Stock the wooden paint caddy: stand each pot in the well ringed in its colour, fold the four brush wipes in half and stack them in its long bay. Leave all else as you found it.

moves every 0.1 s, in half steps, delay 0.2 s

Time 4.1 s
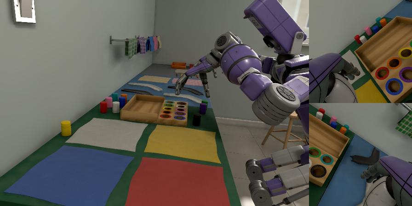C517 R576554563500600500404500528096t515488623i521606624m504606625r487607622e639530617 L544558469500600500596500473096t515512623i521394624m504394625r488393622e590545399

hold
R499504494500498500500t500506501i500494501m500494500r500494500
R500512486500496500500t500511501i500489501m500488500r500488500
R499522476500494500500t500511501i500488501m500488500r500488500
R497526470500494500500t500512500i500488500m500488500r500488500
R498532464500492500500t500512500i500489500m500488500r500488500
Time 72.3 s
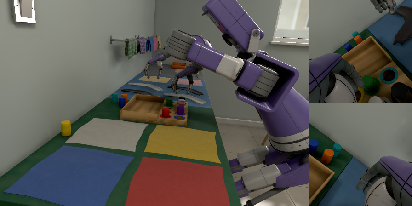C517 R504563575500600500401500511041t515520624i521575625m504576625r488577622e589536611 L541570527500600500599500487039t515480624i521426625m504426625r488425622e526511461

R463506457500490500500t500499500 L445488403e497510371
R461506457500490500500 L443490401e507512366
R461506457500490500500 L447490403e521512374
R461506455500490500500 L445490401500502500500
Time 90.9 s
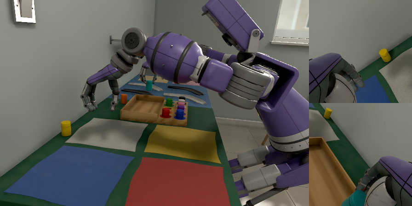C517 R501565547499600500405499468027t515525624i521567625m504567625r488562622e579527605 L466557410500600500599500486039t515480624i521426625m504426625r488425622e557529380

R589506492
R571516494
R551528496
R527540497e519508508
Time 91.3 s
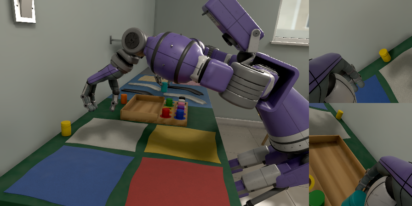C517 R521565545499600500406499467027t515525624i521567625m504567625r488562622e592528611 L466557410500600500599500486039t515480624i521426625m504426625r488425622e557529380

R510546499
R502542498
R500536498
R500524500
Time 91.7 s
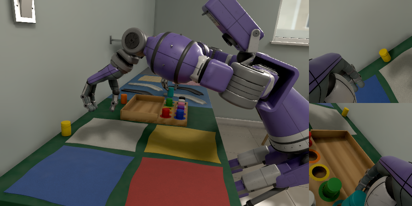C517 R528573545500600500406500467027t515525624i521567625m504567625r488562622e596530613 L466557410500600500599500486039t515480624i521426625m504426625r488425622e557529380

hold
R500502500
R500500500
hold
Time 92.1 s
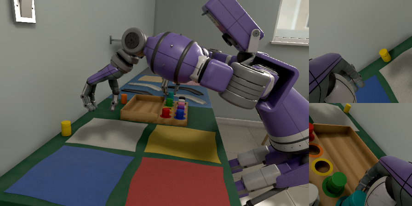C517 R528578544500600500406500466027t515525624i521567625m504567625r488562622e596533614 L466557410500600500599500486039t515480624i521426625m504426625r488425622e557529380

R500502500
R498504500
R498506500
R498506500
R500508500
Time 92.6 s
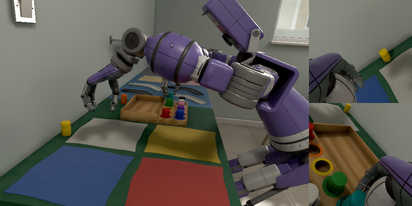C517 R528578544500600500406500467027t515525624i521567625m504567625r488562622e596533614 L466557410500600500599500486039t515480624i521426625m504426625r488425622e557529380

R500508500
R500510500
R500510500
R500510500
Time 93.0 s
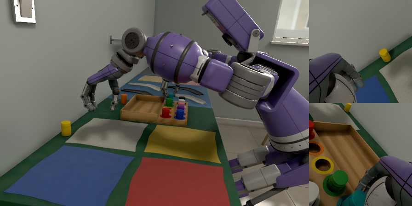C517 R528580544500600500406500466027t515525624i521567625m504567625r488562622e596534614 L466557410500600500599500486039t515480624i521426625m504426625r488425622e557529380

R500510500
R500510500
R500512500
hold
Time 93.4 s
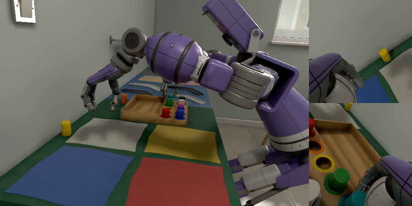C517 R528582544500600500406500466027t515525624i521567625m504567625r488562622e596535614 L466557410500600500599500486039t515480624i521426625m504426625r488425622e557529380

hold
Rt502512498i499491498m500496499
R500502500t501506499i500496499m500498499
Rt499500500i501500500m500501500
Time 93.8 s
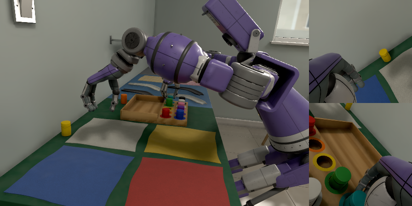C517 R528583544500600500406500466027t515525624i521567625m504566625r488562622e596535614 L466557410500600500599500486039t515480624i521426625m504426625r488425622e557529380

Rt500499500i500501500r500501500
Rt500499500i500502500m500502500r500502500
Rt500498500i500502500m500503500r500503500
Rt500497500i500503500m500504500r500504500
Rt500496500i500505500m500505501r500509500
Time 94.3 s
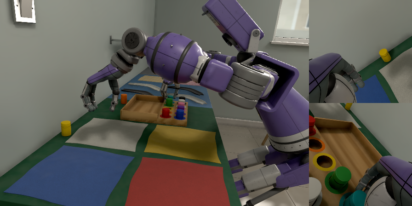C517 R528584544500600500406500466031t515523624i521569625m504568624r488563622e596535614 L466557410500600500599500486039t515480624i521426625m504426625r488425622e557529380

Rt500498500m500504501r500510500
Rt500499500
Rm500502500
hold
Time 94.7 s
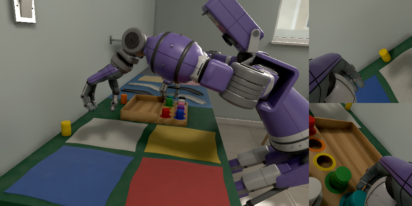C517 R528584544500600500406500466039t515519624i521574625m504573625r488573622e596535614 L466557410500600500599500486039t515480624i521426625m504426625r488425622e557529380

hold
R500498500
R500486500t500499500i500501500m500501500r500501500
R500472502
R500454502
R496444502
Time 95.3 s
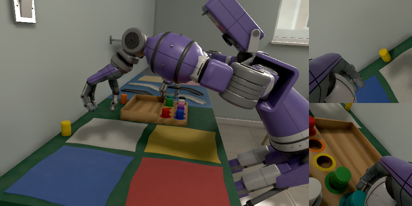C517 R528583544500600500406500466041t515519624i521575625m504575625r488575622e596535614 L466557410500600500599500486039t515480624i521426625m504426625r488425622e557529380

R476444499
R454458501500502500500e467476486
R427476504500504500500e452480478
R409492506500506500500
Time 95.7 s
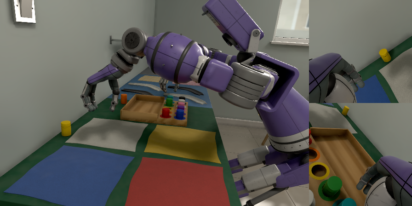C517 R526572545500600500406500467042t515518624i521575626m504576625r487576622e595531613 L466557410500600500599500486039t515480624i521426625m504426625r488425622e557529380

R399502506500506500500
R399504506500506500500
R397502506500506502500
R399502506502506502500e440500459
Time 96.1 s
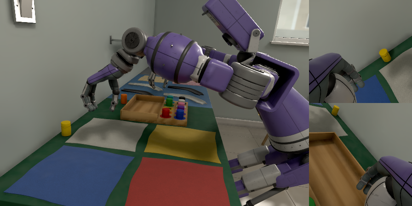C517 R509570546501600500405501470042t515518624i521576626m504576625r487576622e584529608 L466557410500600500599500486039t515480624i521426625m504426625r488425622e557529380

R401502507502506502500e443494455
R401502505502506502500
R405502505500506502500
R411504506
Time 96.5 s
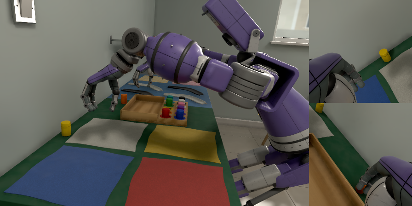C517 R488570547501600500404501474042t515518624i521576626m504576625r487576622e571529599 L466557410500600500599500486039t515480624i521426625m504426625r488425622e557529380

R423506505500504502500
R437510503502504502500
R457522503
R478530501
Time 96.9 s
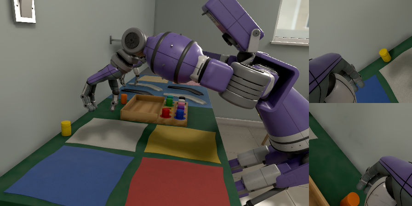C517 R471570548501600499403501477042t515518624i521576626m504576625r487576622e560530588 L466557410500600500599500486039t515480624i521426625m504426625r488425622e557529380

R492534501
R498530500e502508502
R500518500
hold
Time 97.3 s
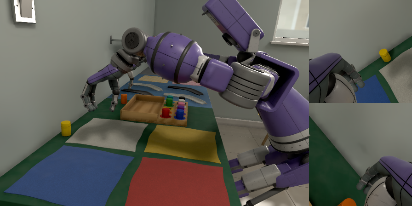C517 R465576548500600500403500478042t515518624i521576626m504576625r487576622e556533583 L466557410500600500599500486039t515480624i521426625m504426625r488425622e557529380

hold
hold
R500508500
R500516500
R500522502
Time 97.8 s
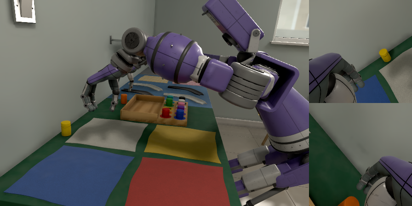C517 R465578548500600500403500478042t515518624i521576626m504576625r487576622e556533584 L466557410500600500599500486039t515480624i521426625m504426625r488425622e557529380

R500524502
R500524500
R500520500
R500516500
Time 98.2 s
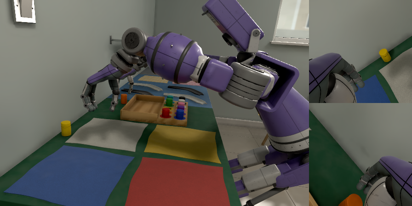C517 R465582548500600500403500478042t515518624i521576626m504576625r487576622e556535584 L466557410500600500599500486039t515480624i521426625m504426625r488425622e557529380

R500514500
hold
R500502500
hold
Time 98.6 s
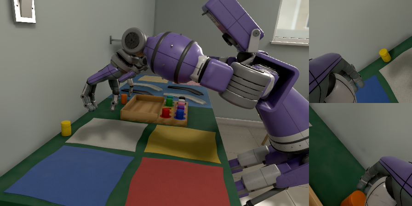C517 R465585548500600500402500478042t515518624i521576626m504576625r487576622e556537584 L466557410500600500599500486039t515480624i521426625m504426625r488425622e557529380

hold
Rt500505500i500495500m500494500r500494500
Rt500510500m500490500
Rt500504500i500495500m500495500r500494500
Rt500503500i500494500m500495500r500494500
Rt500499500i500497500m500499500
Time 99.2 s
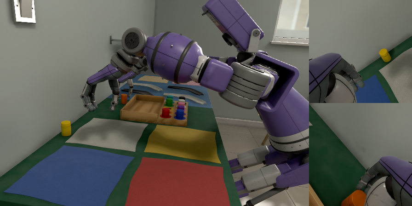C517 R465586548500600500403500478033t515523624i521572626m504570625r487572622e557537584 L466557410500600500599500486039t515480624i521426625m504426625r488425622e557529380

Rt501506499i500498499m500498499r500495500
Rt501512498i500496499m501498499
Rt501515496i499494498m501497498
Rt501513497m500496499
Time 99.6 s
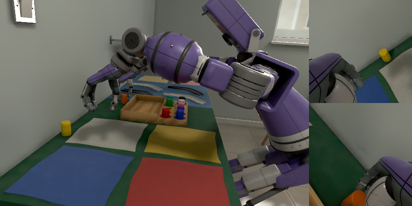C517 R465586548500600500402500478030t515524624i521569626m504567625r488565622e557537584 L466557410500600500599500486039t515480624i521426625m504426625r488425622e557529380

Rt501513497i499491498m500494499r500499500
hold
hold
hold
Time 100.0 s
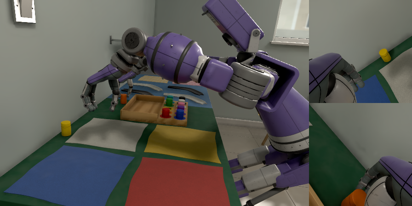C517 R465586548500600500402500478027t515527624i521570625m504568625r488563622e557537584 L466557410500600500599500486039t515480624i521426625m504426625r488425622e557529380

R500482500
R500460500
R500434500
R502422498e498460496
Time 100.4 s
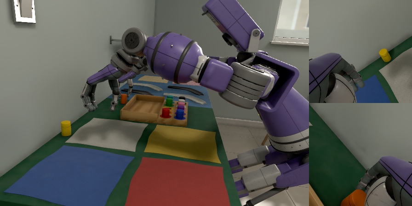C517 R465585548500600500402500478027t515526624i521569625m504567626r488563622e557537584 L466557410500600500599500486039t515480624i521426625m504426625r488425622e557529380

R511418491e504454500
R524428481
R549454461
R569480444500498500500
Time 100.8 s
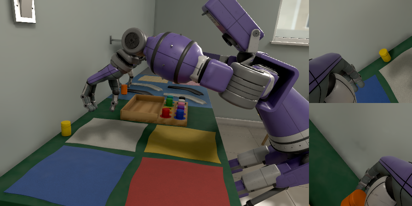C517 R465570548500600500403500478027t515526624i521569625m504567626r488563622e557530584 L466557410500600500599500486039t515480624i521426625m504426625r488425622e557529380

R582498435
R586502431498498500500e523486525
R587502429498498498500
R584502431500496498500
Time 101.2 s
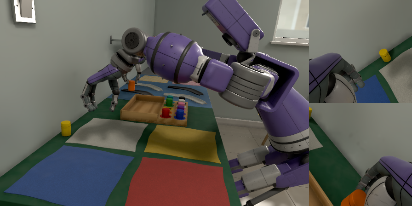C517 R478564538499600501403500477027t515526624i521569625m504567626r488563622e561526589 L466557410500600500599500486039t515480624i521426625m504426625r488425622e557529380

R582502433
R584502431e500488498
R584502433498498498500e497482492
R584504431e490484485
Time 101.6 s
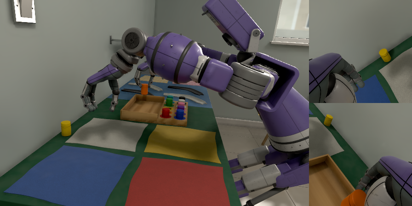C517 R495565523499600501403500475027t515526624i521569625m504567626r488563622e563523591 L466557410500600500599500486039t515480624i521426625m504426625r488425622e557529380

R580502435e486486480
R573506440500498500500e483486474
R558518454500496500500e485492476
R538532470
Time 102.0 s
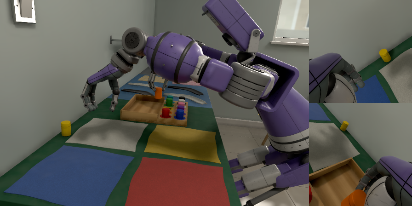C517 R513565510500600500403500475027t515526624i521569625m504567626r488563622e562520588 L466557410500600500599500486039t515480624i521426625m504426625r488425622e557529380

R520544484
R507548495
R500544498
R500534500
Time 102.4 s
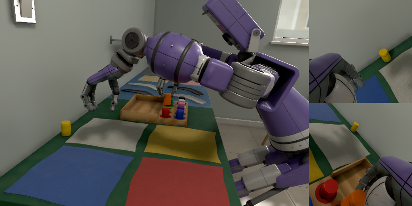C517 R521571503499600500404499473027t515526624i521569625m504567626r488563622e559521584 L466557410500600500599500486039t515480624i521426625m504426625r488425622e557529380

R500518500
hold
hold
hold
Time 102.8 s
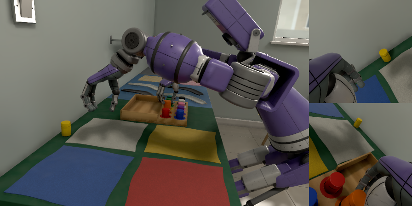C517 R522578503500600500404500473027t515526624i521569625m504567626r488563622e558526584 L466557410500600500599500486039t515480624i521426625m504426625r488425622e557529380

R500502500
R502504502
R502506502
R500506502
R500508500t500513497m500494498
R500510500
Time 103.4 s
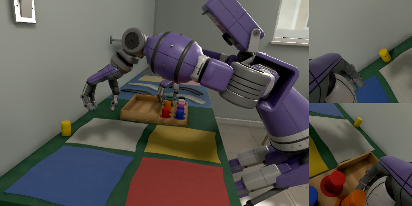C517 R522579503500600500404500473027t515526624i521569625m504567626r488563622e558526585 L466557410500600500599500486039t515480624i521426625m504426625r488425622e557529380

R500510500
R500510500
R500510500
R500510500
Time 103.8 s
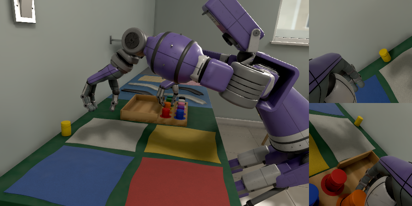C517 R522581503500600500404500473027t515526624i521569625m503567626r488563622e558527585 L466557410500600500599500486039t515480624i521426625m504426625r488425622e557529380

R500510500
R500510500
hold
hold
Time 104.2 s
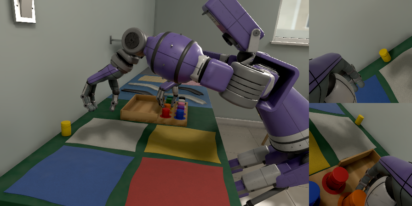C517 R522583503500600500404500473027t515526624i521569625m503567626r488563622e558529585 L466557410500600500599500486039t515480624i521426625m504426625r488425622e557529380

hold
R500502500t500507498i500496499m500497499
Rt501500500i500499500m500499500
Rt500499500i500501500m500501500r500501500
Rt500499500i500502500m500502500r500502500
Rt500498500i500503500m500503500r500503500
Rt500498500i500503500m500503500r500504500
Rt500495500i500504500m500506500r500510500
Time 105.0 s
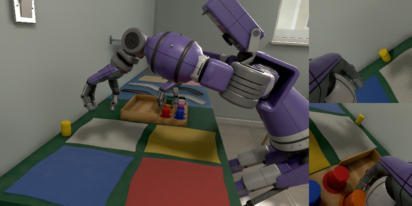C517 R522583503500600500404500473030t515524624i521570625m503568626r488564622e557529585 L466557410500600500599500486039t515480624i521426625m504426625r488425622e557529380

Ri500502500r500510500
Rt500497500i500501500m501503500
hold
hold
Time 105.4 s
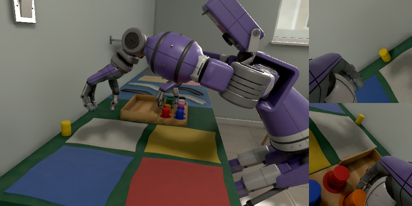C517 R522584503500600500404500473039t515520624i521575625m503574626r487573622e557529585 L466557410500600500599500486039t515480624i521426625m504426625r488425622e557529380

hold
R500486500 L493504505502494502500t500502500i500498500m500497500r500498500
R500470500e502474496 L487506511504486502500
R500452500 L482510516506480503500i500498500m500498500
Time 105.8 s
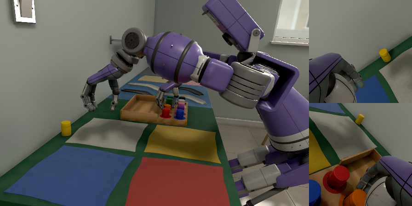C517 R522583503500600500404500473041t515519624i521575625m504574626r487576622e557529585 L466557410500600500599500486040t515481624i521426625m504426625r488425622e557529380

R500440502 L478512520506474503500
R500434514500502500500 L475514521507470505500
R501436530500504500500 L473514523507468505500
R501452559500510500500 L473516523507468505500
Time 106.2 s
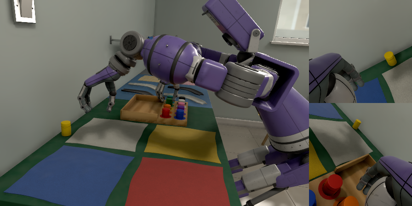C517 R522573503500600500404500473041t515519624i521575625m504574626r487576622e558524585 L462559413498600504600502502044t515482624i521424625m504424625r488424622e555529381

R501470581500514500500e554486555 L473514525507468505500
R501484595500516498500 L473516523507470507500
R502488601500518498500 L473516523507468507500
R502488603500518500500 L473516523507468505500
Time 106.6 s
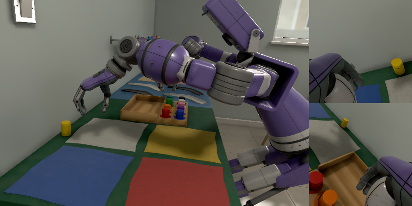C517 R522564516499600500402499480041t515519624i521575625m504574626r487576622e566519592 L456562418493599509597505524044t515482624i521424625m504424625r488424622e550529385

R502488601500516500500 L475514525507468505500
R502488601500516500500e573508545 L475516525507468505500
R502488601502518500500 L473514523507468505500
R501488599502518500500 L473516523507468505500
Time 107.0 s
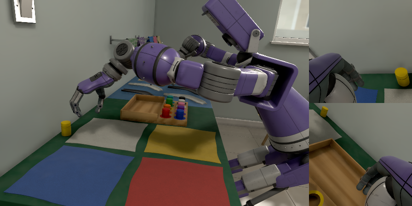C517 R523562537500600499400500492041t515519624i521575625m504574626r487576622e581522605 L450566423487598512589507545044t515482624i521424625m504424625r488424622e544529389

R501490595500516498500 L475516523507470505500
R502490591500514500500 L473516525509470505500
R502490585500514500500 L473514525509468505500
R502492571500512500500 L473514525507468505500
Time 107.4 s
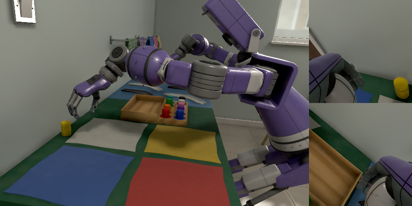C517 R523559557500600500400500504041t515519624i521575625m504574626r487576622e595524612 L445569428481597514576506564044t515482624i521424625m504424625r488424622e538530396

R501492561500510500500 L475516523506468505500
R500494550502508500500 L475516523507470505500
R501494542502508500500e524498505 L475514523507472505500e474498547
R501498524 L477512522506474505500
